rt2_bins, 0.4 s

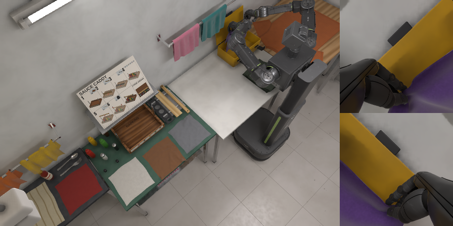R 629 -254 289, 27 0 -96, 96 0 27, 0, tips 11 30 105, 22 40 105, 3 42 106, -11 39 102, -23 40 92. L 629 -87 288, 27 0 -96, -96 0 -27, 2, tips 14 -28 106, 22 -41 105, 4 -44 106, -11 -39 103, -23 -40 92. Base. Camera -378 1196 1821, 43 -23 -87, -63 -77 -10

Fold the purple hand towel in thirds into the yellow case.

0 129 128 116 128 137 128 254 128 128 128 129 129 128 128 127 128 128 128 128 128 128 128 129 128 117 128 136 128 254 128 128 128 128 128 128 128 128 128 128 128 128 128 128 128 128 128 128
